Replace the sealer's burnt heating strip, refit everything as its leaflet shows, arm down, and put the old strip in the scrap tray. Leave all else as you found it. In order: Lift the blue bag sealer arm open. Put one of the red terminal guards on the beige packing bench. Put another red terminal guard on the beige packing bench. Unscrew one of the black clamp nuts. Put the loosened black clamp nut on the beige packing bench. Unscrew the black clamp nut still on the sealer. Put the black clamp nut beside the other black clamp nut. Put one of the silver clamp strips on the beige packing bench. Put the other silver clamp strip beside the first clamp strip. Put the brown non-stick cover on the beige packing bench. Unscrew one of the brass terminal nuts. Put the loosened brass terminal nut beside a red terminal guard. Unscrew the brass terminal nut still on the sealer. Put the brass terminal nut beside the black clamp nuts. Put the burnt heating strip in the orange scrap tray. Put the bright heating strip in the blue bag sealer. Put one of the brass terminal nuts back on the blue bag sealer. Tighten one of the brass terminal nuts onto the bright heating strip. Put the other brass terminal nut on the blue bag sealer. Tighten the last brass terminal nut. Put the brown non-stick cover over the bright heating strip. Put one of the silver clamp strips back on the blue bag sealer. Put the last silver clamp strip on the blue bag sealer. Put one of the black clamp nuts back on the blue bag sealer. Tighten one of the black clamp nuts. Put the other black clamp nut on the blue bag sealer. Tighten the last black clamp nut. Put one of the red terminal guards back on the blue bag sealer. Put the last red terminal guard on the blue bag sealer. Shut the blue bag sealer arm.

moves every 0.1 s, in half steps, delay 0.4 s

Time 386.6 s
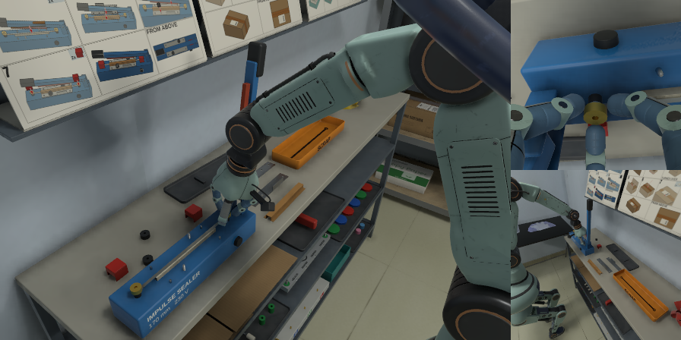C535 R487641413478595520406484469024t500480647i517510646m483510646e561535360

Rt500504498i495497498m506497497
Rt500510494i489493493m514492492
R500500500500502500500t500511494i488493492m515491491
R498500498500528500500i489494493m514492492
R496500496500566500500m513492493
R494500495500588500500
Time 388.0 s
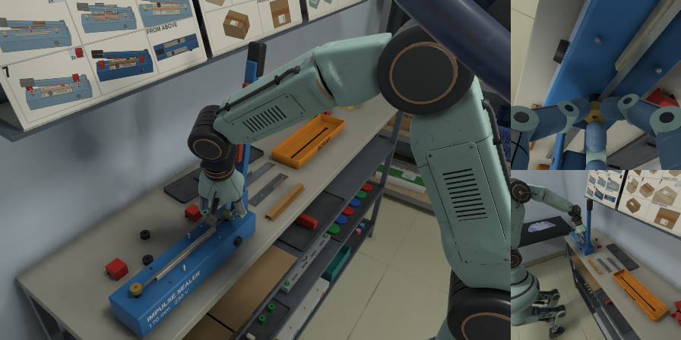C535 R486641412506595530426484566011t500486645i512506644m489507644e552539361

R499504506500596500500
R499504506500596502500
R501504506498596502500i484494491m513489491
R503504506498596502500
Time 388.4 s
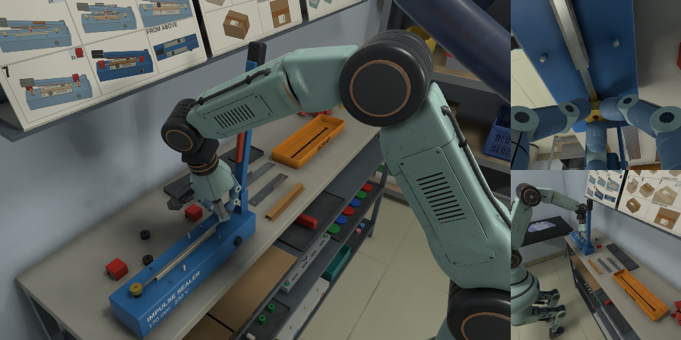C535 R485641413523596518487484598011t500487645i512506644m489507644e543545366

R504504504498594500500
R504504502498566500500
R502504500500528500500
R502502498500506502500
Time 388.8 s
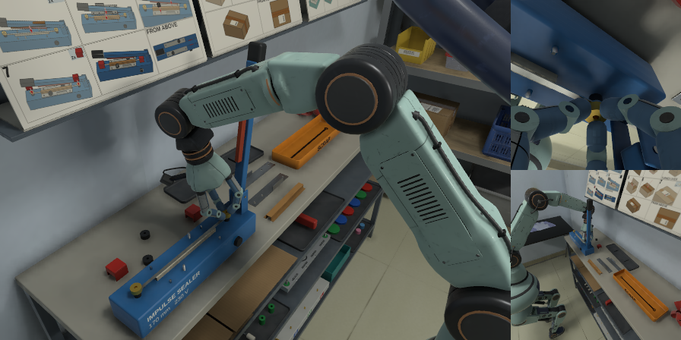C535 R485641414529596499555485582011t500487645i512506644m489507644e538551372

hold
Rt500511494i485495492m512490493
Rt500505497i493498497m505495497
Rt500499500i501500500m499500500
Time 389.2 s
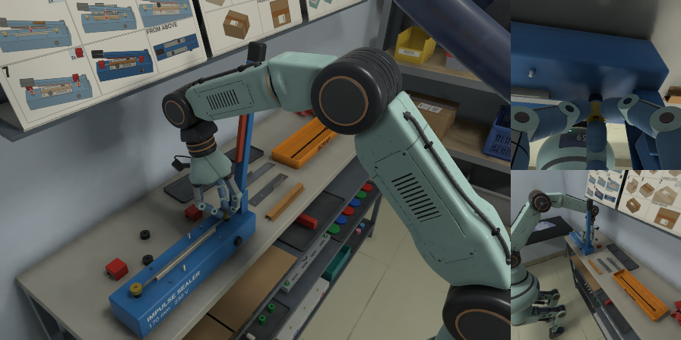C535 R485641414526596488582485555011t500487645i512506644m489507644e537554376

Rt500497500i502501500m498501500
Rt500497500i503502500m496502500
R500502498500500500500
hold
R500502500t500499500m498501501
hold
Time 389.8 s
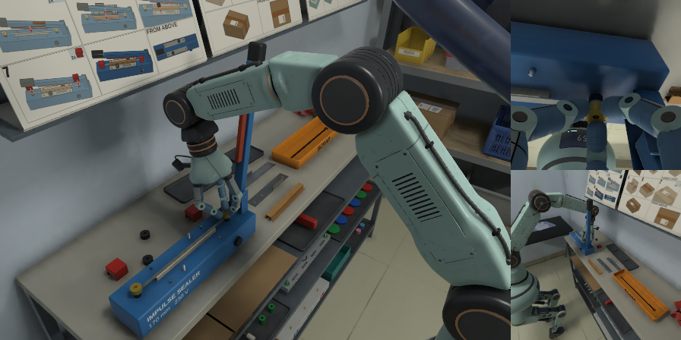C535 R485641414526596487582485555013t500485645i514507645m489507644e537554376

R498494500500470500500
R492486497500430500500
R493488493500410500500t500498500i501501500
R497494492500404500500t500497501i502502501m498501501
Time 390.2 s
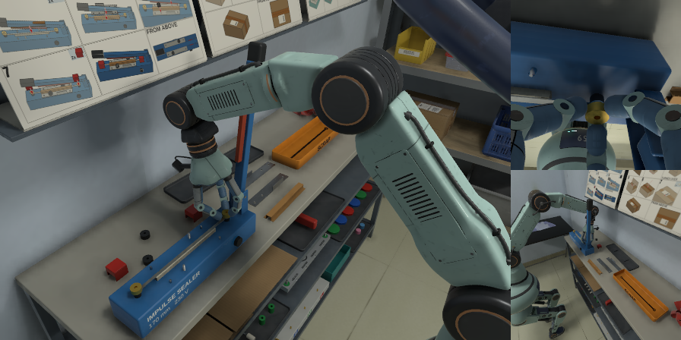C535 R485641414526596487582485555019t500483645i516508645m485509644e537554376

R501498492500402500500t500497501i503502501m497501501
R503500490500402500500
R505500490500402500500i502501501m498501501
R507498493500402500500i501501501
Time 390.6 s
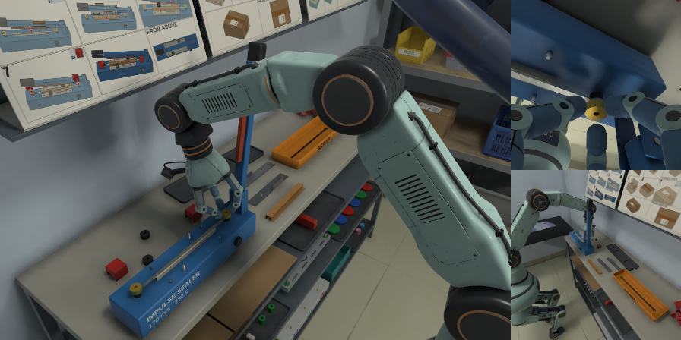C535 R484640413529596499551485585020t500482645i516508645m485510645e537552372

R507498495500402500500t500499501
R508500497500402500500
R508500499500402500500t500499500
R510500499500402500500
